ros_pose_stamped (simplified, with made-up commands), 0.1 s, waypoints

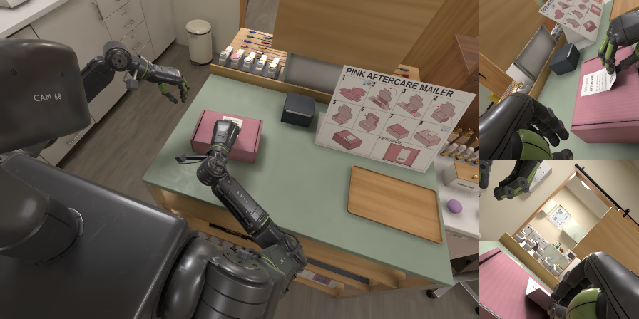R 510 -23 956, 67 3 -74, 73 18 66, 0, tips 15 41 124, 20 52 125, 4 51 125, -12 47 121, -27 49 109. L 539 165 1013, 11 -14 -98, -62 76 -18, 10, tips 15 -34 124, 21 -60 126, 4 -59 125, -13 -60 122, -28 -63 109. Base. Camera 23 -218 1580, 53 15 -83, 35 -94 5
right_pose: {position: {x: 0.5102, y: -0.0231, z: 0.9562}, orientation: {x: 0.594, y: 0.721, z: 0.241, w: 0.264}}
right_gripper: {position: 0.0000}
right_thumb: {thumb_x: 0.0153, thumb_y: 0.0407, thumb_z: 0.1236}
right_index: {index_x: 0.0199, index_y: 0.0519, index_z: 0.1248}
right_middle: {middle_x: 0.0037, middle_y: 0.0510, middle_z: 0.1249}
right_ring: {ring_x: -0.0121, ring_y: 0.0472, ring_z: 0.1207}
right_little: {little_x: -0.0275, little_y: 0.0491, little_z: 0.1090}
left_pose: {position: {x: 0.5386, y: 0.1646, z: 1.0131}, orientation: {x: -0.334, y: 0.939, z: -0.083, w: 0.030}}
left_gripper: {position: 0.0105}
left_thumb: {thumb_x: 0.0151, thumb_y: -0.0341, thumb_z: 0.1244}
left_index: {index_x: 0.0208, index_y: -0.0597, index_z: 0.1255}
left_middle: {middle_x: 0.0041, middle_y: -0.0595, middle_z: 0.1249}
left_ring: {ring_x: -0.0127, ring_y: -0.0604, ring_z: 0.1216}
left_little: {little_x: -0.0279, little_y: -0.0626, little_z: 0.1093}
base: {forward: 0.0000, left: 0.0000, turn_left: 0.000}

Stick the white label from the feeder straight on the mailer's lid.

right_pose: {position: {x: 0.5100, y: -0.0246, z: 0.9552}, orientation: {x: 0.594, y: 0.720, z: 0.241, w: 0.264}}
right_thumb: {thumb_x: 0.0169, thumb_y: 0.0516, thumb_z: 0.1191}
right_index: {index_x: 0.0199, index_y: 0.0459, index_z: 0.1224}
right_middle: {middle_x: 0.0042, middle_y: 0.0462, middle_z: 0.1223}
right_ring: {ring_x: -0.0121, ring_y: 0.0469, ring_z: 0.1205}
right_little: {little_x: -0.0273, little_y: 0.0499, little_z: 0.1089}
left_pose: {position: {x: 0.5488, y: 0.0510, z: 0.9931}, orientation: {x: -0.194, y: 0.980, z: -0.036, w: 0.013}}
left_gripper: {position: 0.0099}
left_thumb: {thumb_x: 0.0151, thumb_y: -0.0339, thumb_z: 0.1244}
left_index: {index_x: 0.0207, index_y: -0.0598, index_z: 0.1255}
left_middle: {middle_x: 0.0041, middle_y: -0.0596, middle_z: 0.1256}
left_ring: {ring_x: -0.0127, ring_y: -0.0603, ring_z: 0.1217}
left_little: {little_x: -0.0278, little_y: -0.0632, little_z: 0.1092}
base: {forward: -0.0004, left: -0.0002, turn_left: 0.000}
